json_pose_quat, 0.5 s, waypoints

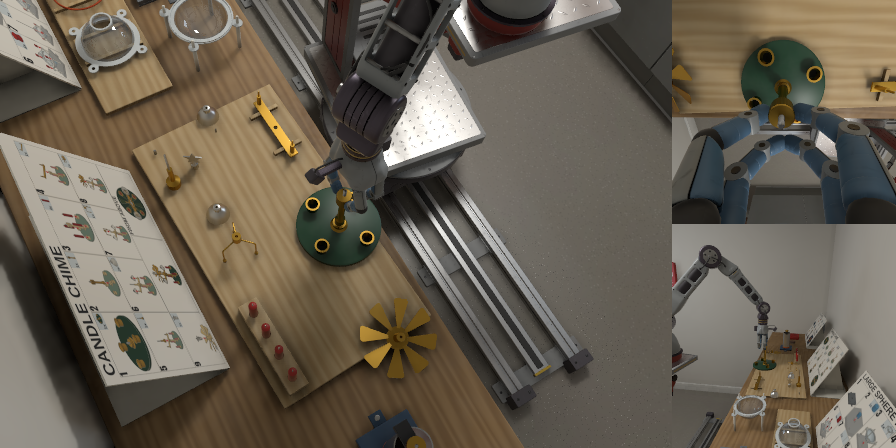R 517 -463 144, 1 0 -100, -99 -15 -1, 19, tips 18 -19 146, 18 16 146, -18 5 145, -18 -4 145. Base. Camera 928 -747 1143, -34 22 -92, 39 92 7
{"arm": {"position": [0.517, -0.463, 0.144], "rotation": [0.003, -0.758, 0.652, -0.001], "gripper": 0.019, "thumb": [0.018, -0.019, 0.146], "index": [0.018, 0.016, 0.146], "middle": [-0.018, 0.005, 0.145], "ring": [-0.018, -0.004, 0.145]}, "base": [0.000, 0.000, 0.000]}

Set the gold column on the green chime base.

{"arm": {"position": [0.531, -0.467, 0.144], "rotation": [0.004, -0.380, 0.925, -0.002], "gripper": 0.005, "thumb": [0.018, -0.013, 0.144], "index": [0.018, 0.008, 0.143], "middle": [-0.018, -0.003, 0.141], "ring": [-0.018, 0.004, 0.141]}}
